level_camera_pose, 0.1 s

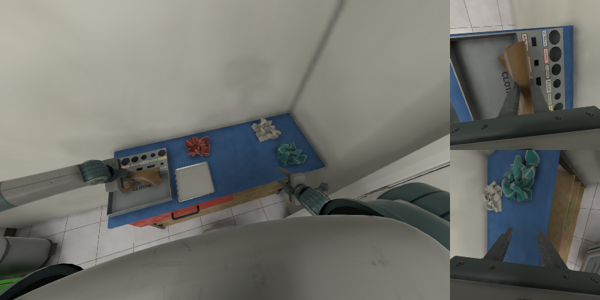R 273 737 310, -15 71 69, 15 71 -69, 61. L -468 739 302, -9 94 33, -26 -34 90, 24. Base. Head -12 58. Camera 1611, 0 85 53, 100 0 0
R568684327485571569515571431061 L383685326491594533474466590024 B500500500 E500500

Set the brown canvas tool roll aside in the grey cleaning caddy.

R568684327485571569515571431060 L384687324491594532474467591015
